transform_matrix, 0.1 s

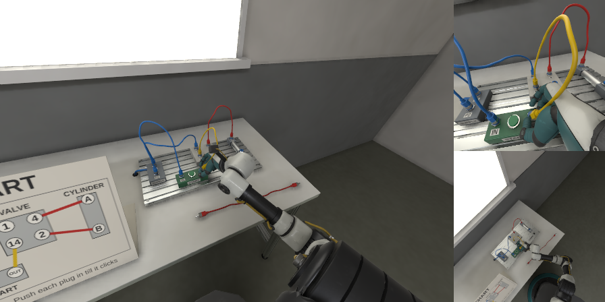R 526 -319 49, 43 55 -72, 79 -62 0, 13, tips 17 26 106, 18 66 108, 6 43 75, -10 40 66, -21 39 59. Base. Head -41 36. Camera 111 -62 565, 55 -53 -65, -65 -76 7
matrix: 0.446 0.785 0.429 0.526 0.561 -0.619 0.550 -0.319 0.697 -0.005 -0.717 0.049; gripper: 0.013; thumb: 0.017 0.026 0.106; index: 0.018 0.066 0.108; middle: 0.006 0.043 0.075; ring: -0.010 0.040 0.066; little: -0.021 0.039 0.059
base: 0.000 0.000 0.000
head: -0.715 0.620

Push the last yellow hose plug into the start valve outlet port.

matrix: 0.488 0.785 0.382 0.527 0.616 -0.619 0.487 -0.319 0.619 -0.002 -0.786 0.047; thumb: 0.017 0.027 0.106; index: 0.017 0.066 0.108; ring: -0.010 0.041 0.066; little: -0.022 0.039 0.059
